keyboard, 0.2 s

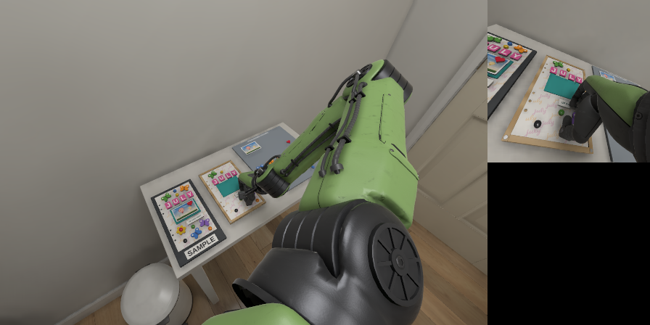R 2 619 393, -12 99 -9, -34 4 94, 11, tips 18 28 106, 17 66 109, 6 43 74, -10 41 66. Base. Head -51 48. Camera 624, 0 75 67, 100 0 0

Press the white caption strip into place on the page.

-
